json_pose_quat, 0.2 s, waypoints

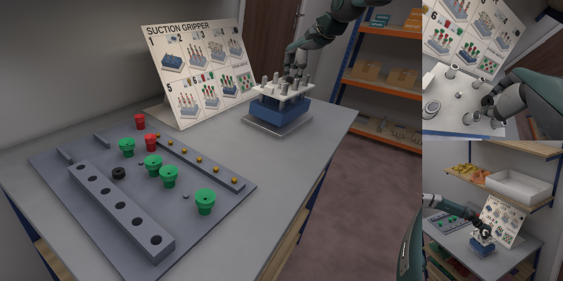R 556 -196 137, 0 0 -100, 92 -39 0, 11, tips 15 28 125, 17 63 126, 7 45 69. Base. Camera 224 507 365, 58 -62 -54, -71 -70 5
{"arm": {"position": [0.556, -0.196, 0.137], "rotation": [0.001, 0.833, 0.553, -0.001], "gripper": 0.011, "thumb": [0.015, 0.028, 0.125], "index": [0.017, 0.063, 0.126], "middle": [0.007, 0.045, 0.069]}, "base": [0.000, 0.000, 0.000]}

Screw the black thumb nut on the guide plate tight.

{"arm": {"position": [0.557, -0.196, 0.137], "rotation": [0.001, 0.832, 0.554, 0.001], "gripper": 0.017, "thumb": [0.013, 0.024, 0.124], "index": [0.019, 0.067, 0.125]}, "base": [0.000, 0.000, 0.001]}
